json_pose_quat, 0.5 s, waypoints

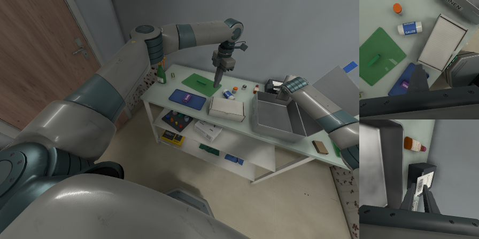R 959 -302 787, 81 -15 -57, 58 1 82, 23. L 739 76 854, 0 0 -100, -75 -66 0, 0. Base. Camera 126 30 1268, 57 25 -78, 41 -91 0
{"right": {"position": [0.959, -0.302, 0.787], "rotation": [0.374, 0.647, 0.605, 0.276], "gripper": 0.023}, "left": {"position": [0.739, 0.076, 0.854], "rotation": [0.000, -0.912, 0.410, -0.002], "gripper": 0.000}, "base": [0.000, 0.000, 0.000]}

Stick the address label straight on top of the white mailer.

{"right": {"position": [0.961, -0.302, 0.787], "rotation": [0.375, 0.646, 0.604, 0.277], "gripper": 0.000}, "left": {"position": [0.740, 0.076, 0.854]}}
